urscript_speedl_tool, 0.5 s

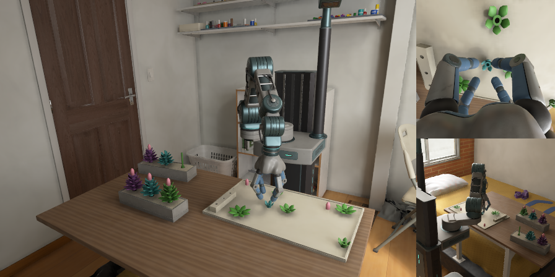R 202 537 994, -5 100 -1, 40 1 -92, 45, tips 0 -32 157, 32 0 157, 0 32 157, -32 0 157. Base. Camera 601, -1 30 95, 100 4 0

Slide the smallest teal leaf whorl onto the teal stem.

speedl(in_tool([0.003, 0.005, 0.014, 0.00, -0.01, -0.02]), a=5)
rq_move(184)
set_thumb([0.000, 0.000, 0.000])
set_index([0.000, 0.000, 0.000])
set_middle([0.000, 0.000, 0.000])
set_ring([0.000, 0.000, 0.000])
set_base([0.000, 0.000, 0.000])
